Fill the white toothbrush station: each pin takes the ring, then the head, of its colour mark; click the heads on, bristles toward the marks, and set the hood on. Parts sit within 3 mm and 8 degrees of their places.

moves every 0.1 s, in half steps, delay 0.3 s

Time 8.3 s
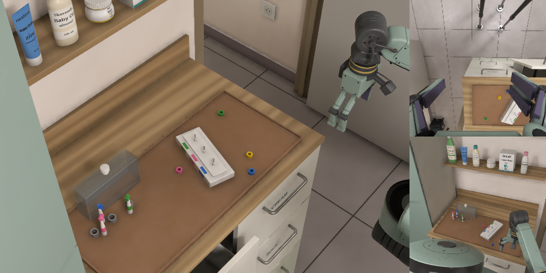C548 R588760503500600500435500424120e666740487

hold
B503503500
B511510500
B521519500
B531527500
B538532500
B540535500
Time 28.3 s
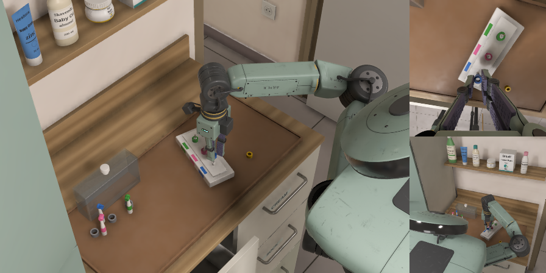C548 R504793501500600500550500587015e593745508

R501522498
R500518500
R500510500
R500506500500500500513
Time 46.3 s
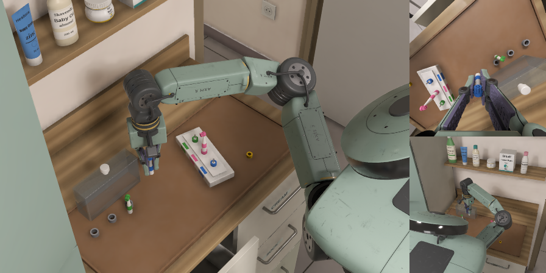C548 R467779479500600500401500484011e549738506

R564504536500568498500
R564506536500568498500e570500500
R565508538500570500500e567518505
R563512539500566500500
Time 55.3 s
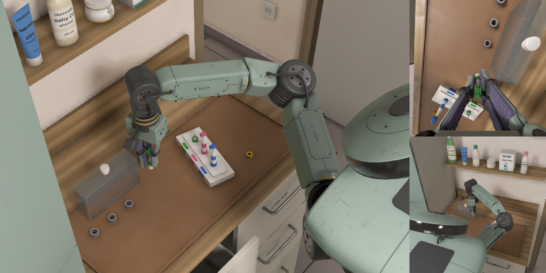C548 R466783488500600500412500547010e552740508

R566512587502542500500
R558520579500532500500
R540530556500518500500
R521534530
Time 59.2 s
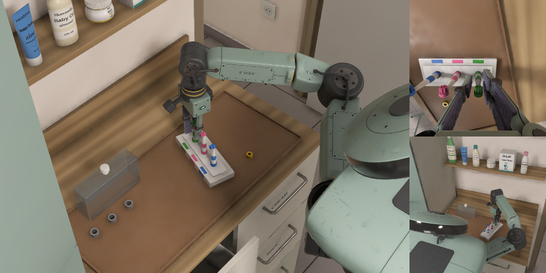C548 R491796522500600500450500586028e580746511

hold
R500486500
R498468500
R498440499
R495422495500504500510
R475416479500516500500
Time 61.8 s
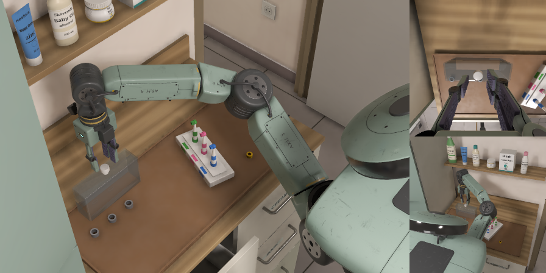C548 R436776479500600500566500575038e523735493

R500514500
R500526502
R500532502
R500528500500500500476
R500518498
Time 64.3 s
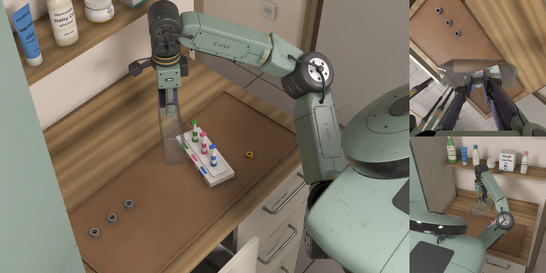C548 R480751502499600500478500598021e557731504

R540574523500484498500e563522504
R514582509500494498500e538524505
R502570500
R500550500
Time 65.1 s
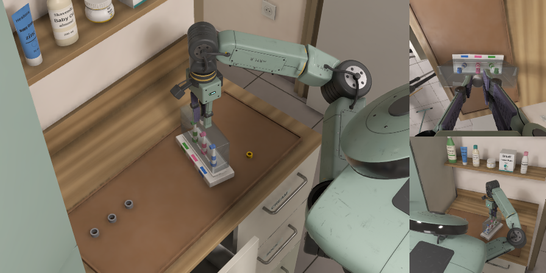C548 R498774511500600500449500586021e582742509

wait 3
R500506500
R500512500
R500514500
R500512500
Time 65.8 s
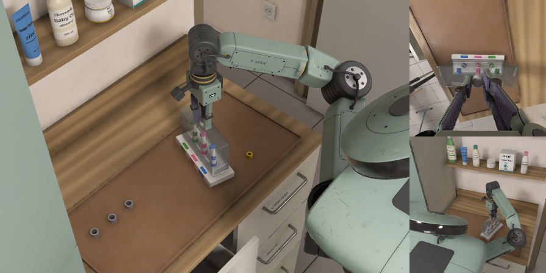C548 R498775511500600500449500586021e583743509

R500510500
R500506500
hold
hold
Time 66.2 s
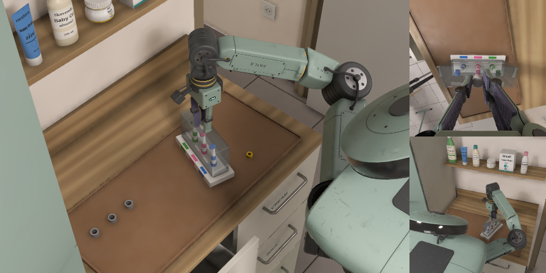C548 R497778511500600500449500586021e583744510

hold
R500502500500500500517
hold
hold
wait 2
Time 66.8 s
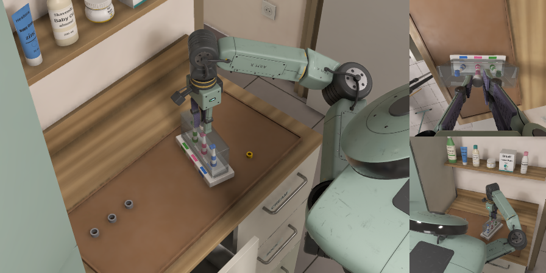C548 R497778511500600500449500586022e583744510

hold
R500488500500500500540
R500470500500500500540
R506452492500500500540
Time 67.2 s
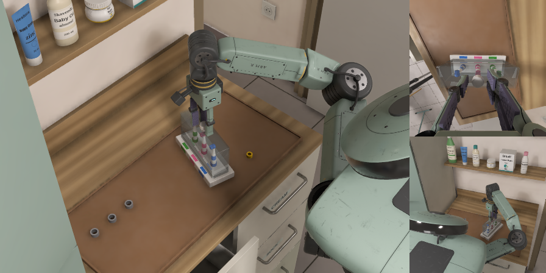C548 R497778511500600500449500586038e583744510

R518436479498500500540
R528440469500500500540
R532462462500500500540
R528484469500500500540
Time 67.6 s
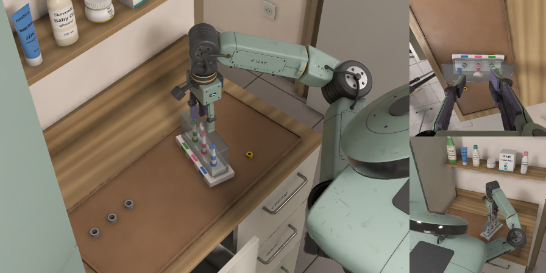C548 R498772511500600500449500586053e583741509

R517494484500500498540
R505498495498500499532
hold
R500500500500500500500
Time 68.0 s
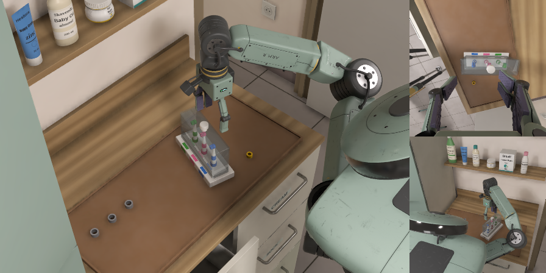C548 R505763503499600501449499586092e588737506

R500500500
hold
hold
hold
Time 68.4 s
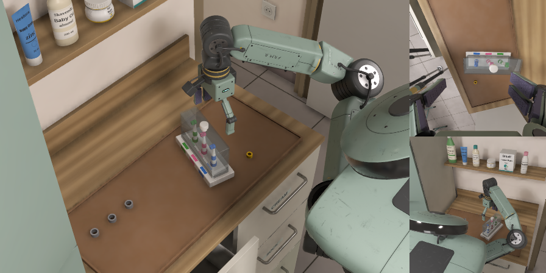C548 R505763503500600500449500586119e588737506

hold
hold
hold
hold
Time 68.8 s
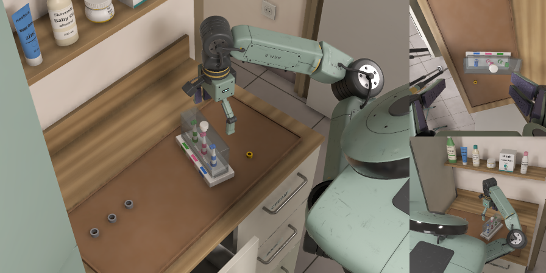C548 R505763503500600500449500586120e588737506

hold
hold
hold
hold
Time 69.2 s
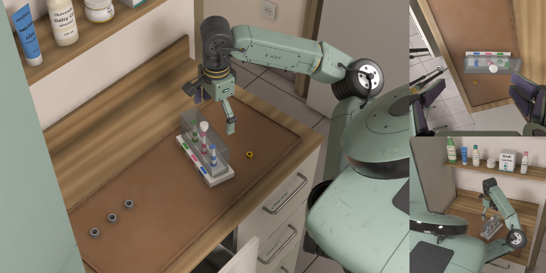C548 R505763503500600500449500586120e588737506

done
